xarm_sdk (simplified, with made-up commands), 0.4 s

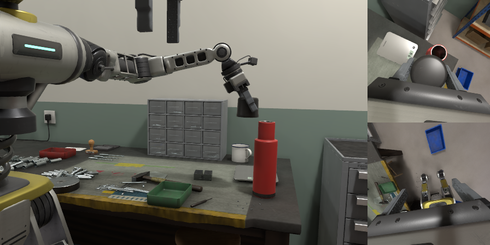R 341 0 1198, 0 0 -100, 0 -100 0, 110. L 437 609 1043, 47 14 -87, 29 -96 0, 71. Camera 520 -464 1112, -28 95 -12, 96 29 1
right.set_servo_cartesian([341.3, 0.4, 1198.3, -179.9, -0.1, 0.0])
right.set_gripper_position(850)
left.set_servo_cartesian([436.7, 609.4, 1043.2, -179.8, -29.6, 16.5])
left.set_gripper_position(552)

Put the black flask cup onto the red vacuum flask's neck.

right.set_servo_cartesian([341.4, 0.4, 1198.2, -179.9, -0.1, 0.0])
left.set_servo_cartesian([496.7, 601.3, 1043.9, -180.0, -29.9, 15.4])
left.set_gripper_position(474)
